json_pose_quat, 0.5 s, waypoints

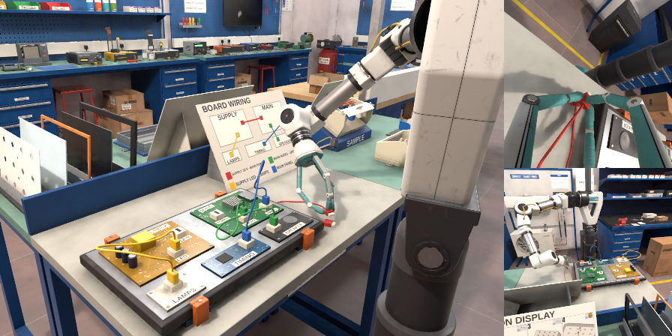R 242 -354 898, -56 51 -65, 36 86 36, 10, tips 0 -16 198, 3 2 195, -12 11 199. Base. Camera 36 580 1377, 39 -84 -37, -90 -43 2
{"arm": {"position": [0.242, -0.354, 0.898], "rotation": [0.340, -0.111, -0.902, -0.239], "gripper": 0.010, "thumb": [0.000, -0.016, 0.198], "index": [0.003, 0.002, 0.195], "middle": [-0.012, 0.011, 0.199]}, "base": [0.000, 0.000, 0.000]}

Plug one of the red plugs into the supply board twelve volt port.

{"arm": {"position": [0.241, -0.354, 0.901], "rotation": [0.341, -0.111, -0.902, -0.240], "gripper": 0.009, "thumb": [0.000, 0.005, 0.190], "index": [-0.009, -0.005, 0.190], "middle": [0.010, -0.015, 0.186]}}
